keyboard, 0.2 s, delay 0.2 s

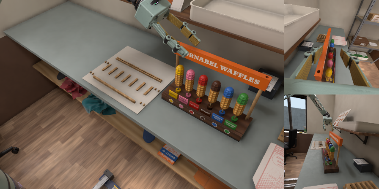R 152 517 728, 67 49 -55, -63 0 -77, 80. Camera 1622, -5 74 67, 100 7 0

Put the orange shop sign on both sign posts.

> a2 r1
